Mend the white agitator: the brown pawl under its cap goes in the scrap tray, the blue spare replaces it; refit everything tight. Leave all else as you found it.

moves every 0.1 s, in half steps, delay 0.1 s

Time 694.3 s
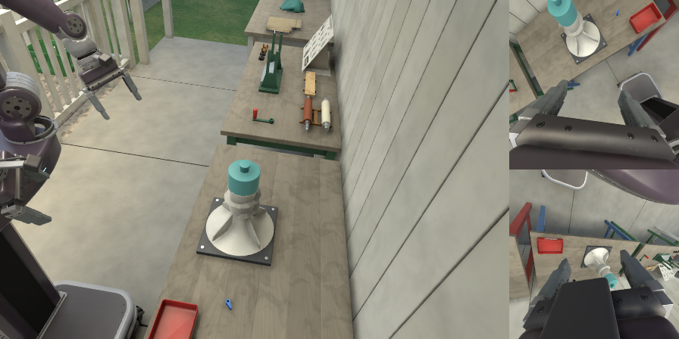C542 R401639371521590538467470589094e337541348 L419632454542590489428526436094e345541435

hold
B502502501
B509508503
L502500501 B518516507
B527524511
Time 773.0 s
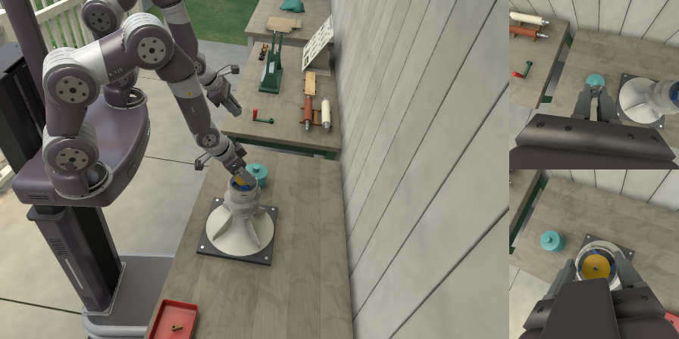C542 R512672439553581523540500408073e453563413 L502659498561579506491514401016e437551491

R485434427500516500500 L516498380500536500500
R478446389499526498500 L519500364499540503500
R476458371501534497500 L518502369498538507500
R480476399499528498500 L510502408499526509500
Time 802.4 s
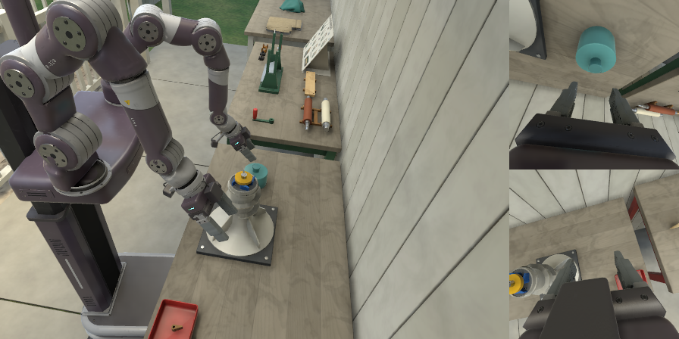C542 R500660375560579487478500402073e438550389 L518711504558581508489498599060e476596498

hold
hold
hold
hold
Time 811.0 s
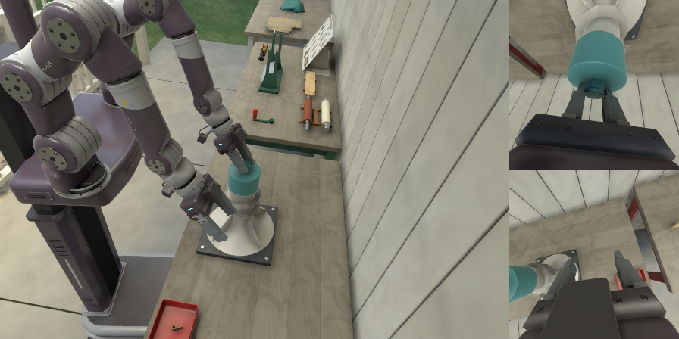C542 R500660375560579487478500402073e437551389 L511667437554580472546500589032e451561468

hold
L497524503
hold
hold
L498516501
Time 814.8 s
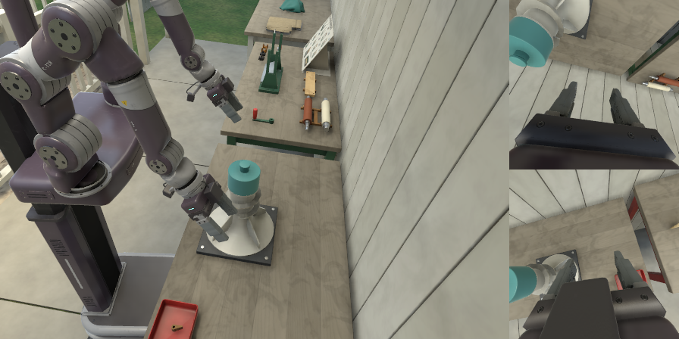C542 R500660375560579487478500402073e436551389 L502650483561579496506500600061e430546488

hold
hold
hold
hold
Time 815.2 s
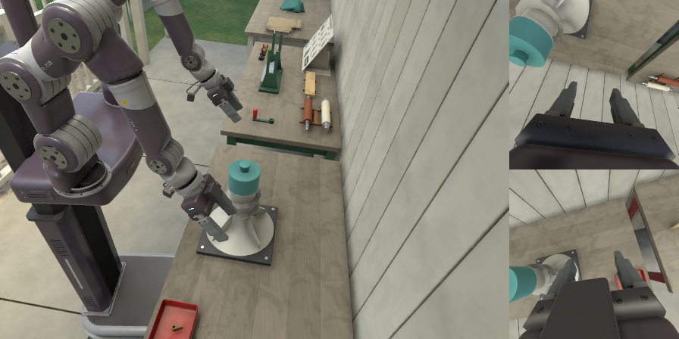C542 R500660375560579487478500402073e436551389 L502650484561579497506500600061e430546488

hold
hold
hold
hold
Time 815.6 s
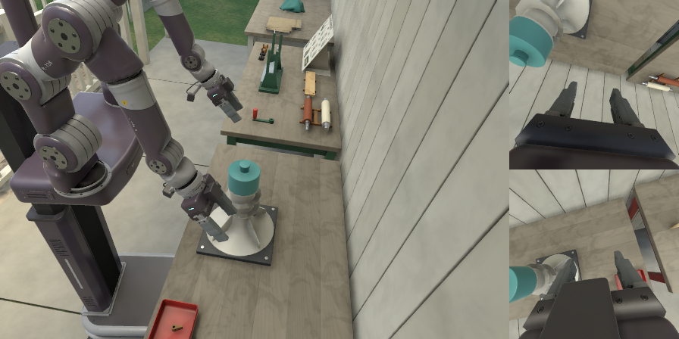C542 R500660375560579487478500402073e436551389 L502650484561579497506500600061e430546488

done
